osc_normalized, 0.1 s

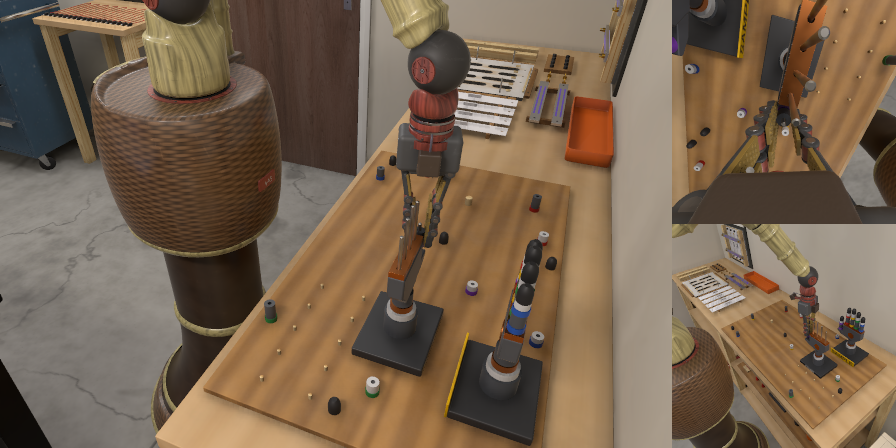R 590 -123 187, 0 0 -100, -94 -34 0, 17. Base. Camera 783 -794 693, -37 72 -58, 89 46 0

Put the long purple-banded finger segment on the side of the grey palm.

[0.001, 0.001, -0.026, 0.006, -0.009, 0.000, 0.55, 0.000, 0.000, 0.000]
